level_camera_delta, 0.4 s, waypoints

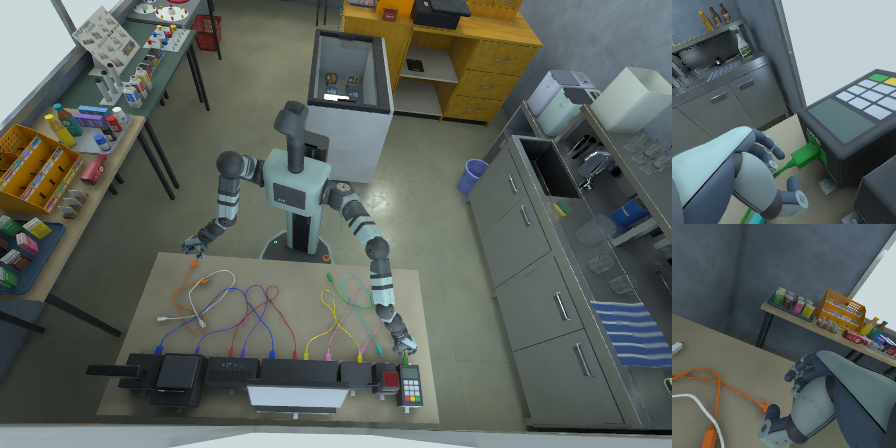R -461 1202 592, -11 91 -40, -96 0 28, 22, tips 13 15 90, 13 63 92, 5 37 62, -8 34 55. L 435 1296 241, -9 89 -44, -99 -11 -1, 16, tips 14 -19 90, 14 -59 91, 5 -37 62, -8 -34 56. Base. Camera 1336, 10 83 55, 99 -12 0

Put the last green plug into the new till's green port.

R500500500500500500501t500500500i500500500m500500500r500500499 L495460524499503499499t500498500i500502500m499500500r500500500 B500500500
